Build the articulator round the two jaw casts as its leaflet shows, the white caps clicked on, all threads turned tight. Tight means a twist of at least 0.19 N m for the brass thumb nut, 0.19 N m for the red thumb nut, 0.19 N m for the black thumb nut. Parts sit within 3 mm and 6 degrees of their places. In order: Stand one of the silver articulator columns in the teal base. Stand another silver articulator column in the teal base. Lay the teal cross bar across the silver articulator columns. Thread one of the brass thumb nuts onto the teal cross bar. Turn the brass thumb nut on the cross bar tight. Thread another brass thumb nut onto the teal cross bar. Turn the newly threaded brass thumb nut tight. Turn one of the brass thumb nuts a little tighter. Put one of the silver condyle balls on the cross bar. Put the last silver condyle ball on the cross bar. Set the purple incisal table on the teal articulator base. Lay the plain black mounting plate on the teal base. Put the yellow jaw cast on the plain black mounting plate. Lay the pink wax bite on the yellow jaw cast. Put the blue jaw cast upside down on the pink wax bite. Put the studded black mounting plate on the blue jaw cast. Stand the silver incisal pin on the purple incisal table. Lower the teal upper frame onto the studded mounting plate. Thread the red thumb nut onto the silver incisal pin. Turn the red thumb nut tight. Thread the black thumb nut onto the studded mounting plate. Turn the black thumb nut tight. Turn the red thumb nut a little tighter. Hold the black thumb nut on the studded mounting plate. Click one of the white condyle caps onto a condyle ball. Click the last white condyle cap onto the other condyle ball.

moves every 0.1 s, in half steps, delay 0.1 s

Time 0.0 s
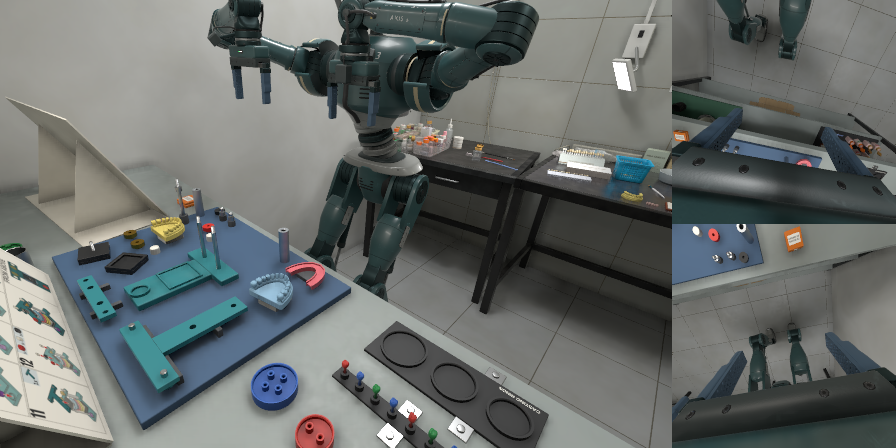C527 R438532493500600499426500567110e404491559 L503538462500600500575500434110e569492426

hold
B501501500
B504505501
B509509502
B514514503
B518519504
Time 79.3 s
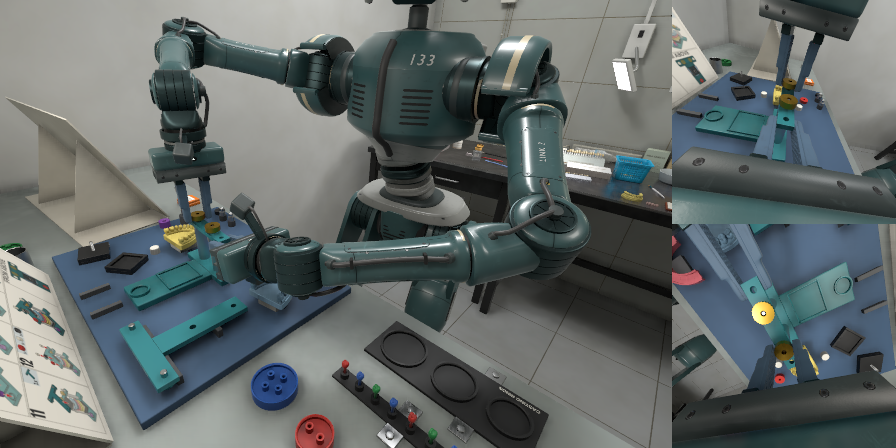C527 R433571392500600499417499445024e410501463 L446576379430526567569500572022e559550345

R500500500500500500510
hold
hold
hold
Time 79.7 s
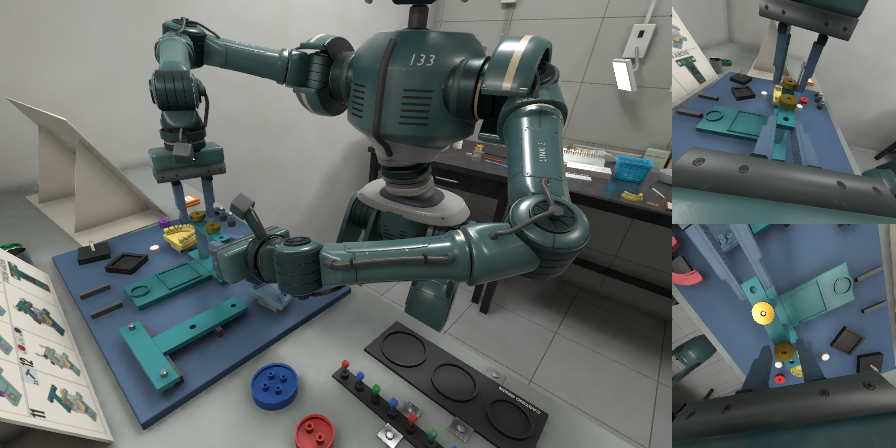C527 R433571392500600499417499445034e410501463 L446576379430526567569500572022e559550345

R500500500500474500500e502494498
R500500500500430500500
R500500500500398500500
R500500500500386500500
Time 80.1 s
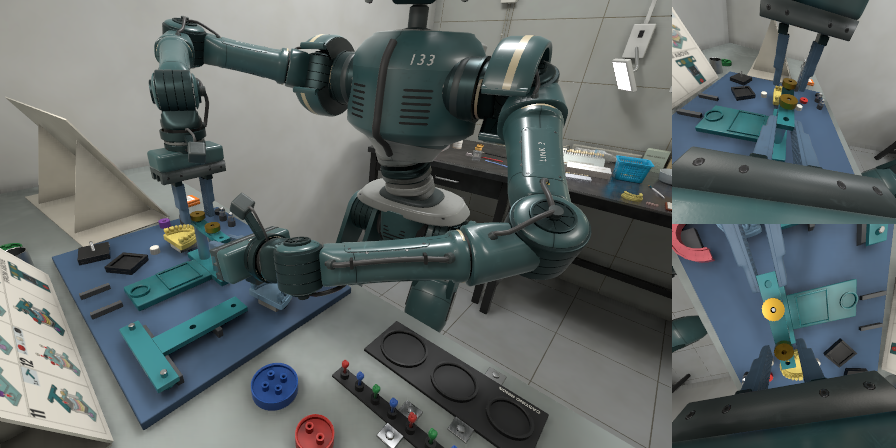C527 R433571392500600499447499415034e410501463 L446576379430526567569500572022e559550345

R500500500500384500500
R500498500500384500500e500500500
R500500500498384500500
R500500500498386500500
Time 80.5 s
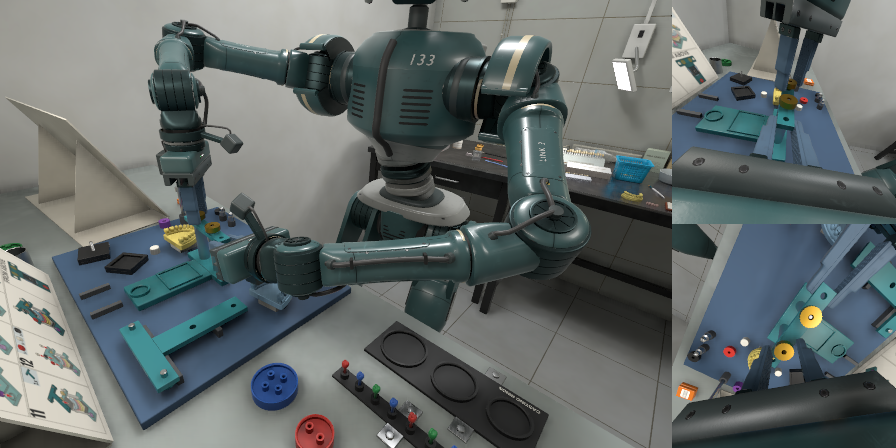C527 R433571392500600499528499404034e410502463 L446576379430526567569500572022e559550345

R500502500500386502500
R500500500500384502500
R500500500500382500500
R500500500500384500500e500500500
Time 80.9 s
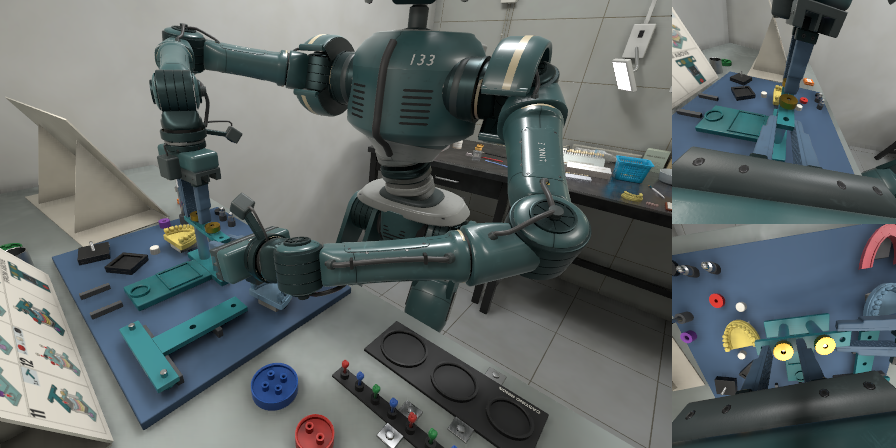C527 R433571392500600499590500457034e409504463 L446576379430526567569500572022e559550345

R500500500500386500500
R500498500500384500500
R500500500500386500500
R500500500500386500500
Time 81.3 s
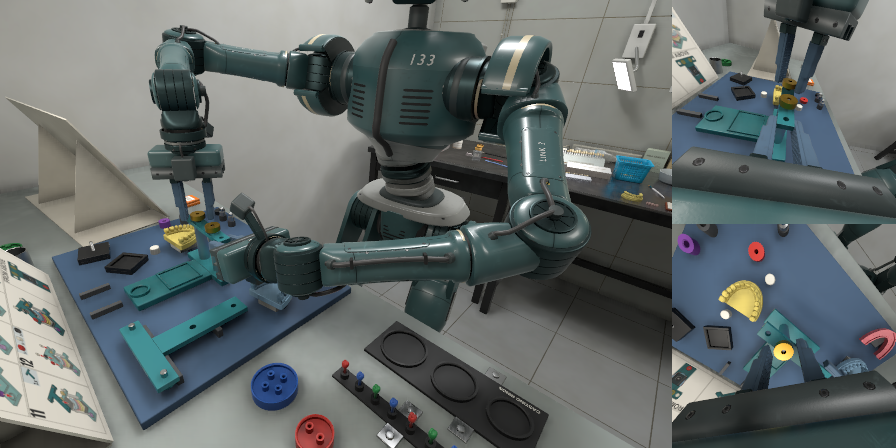C527 R433571392500600499593500538034e409505464 L446576379430526567569500572022e559550345

R500500500500384500500e498502504
R500500500500384500500
R500500500500384500500
R500502500500384500500
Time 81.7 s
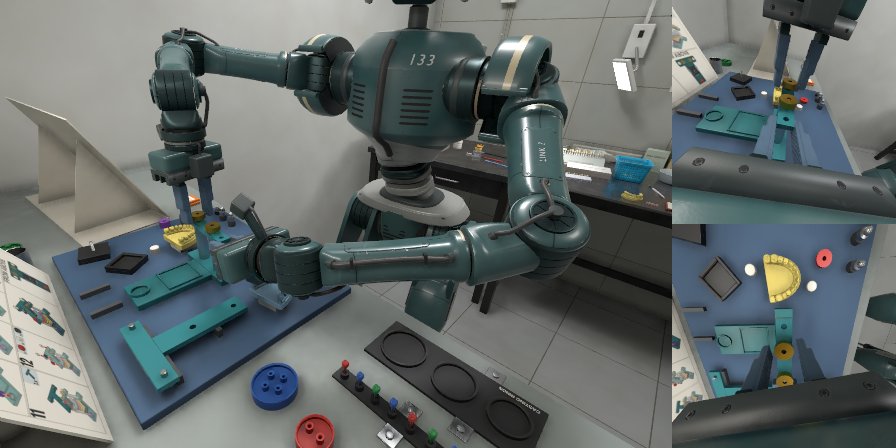C527 R433571392500600499533501594034e409506464 L446576379430526567569500572022e559550345

R500502500500386500500e500500500
R500500500500384500500
R500498500500384500500
R500500500500386500500
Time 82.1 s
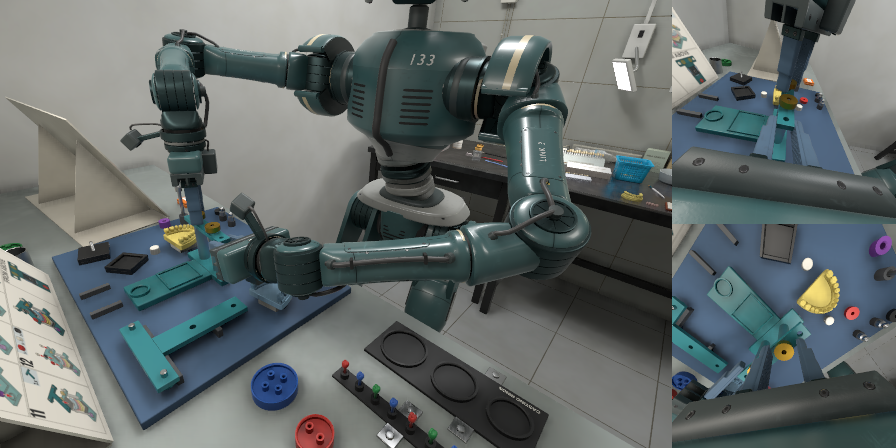C527 R432571392500600499452501588034e409507464 L446576379430526567569500572022e559550345

R500500500500386500500
R500500500500384500500e500500500
R500500500500384500500
R500500500500384500500
